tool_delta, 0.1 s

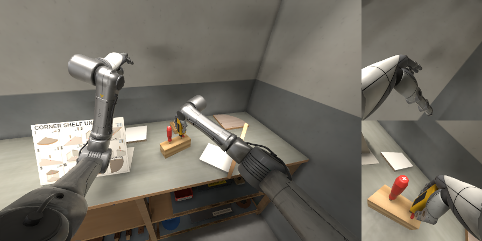R 0 459 607, 0 100 1, -54 -1 84, 36, tips 14 24 133, 24 76 135, 6 76 135, -12 74 131. L -263 138 631, -7 65 76, -21 73 -65, 104, tips 9 10 133, 25 -112 135, 7 -113 135, -11 -113 131. Base. Head 20 33. Camera 609, 0 55 84, 100 0 0

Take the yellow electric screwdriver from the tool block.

R500500500500500500485t504545481i498468488m499480493r501491497 L500500500500500500500t500500500m500500500 B500500500
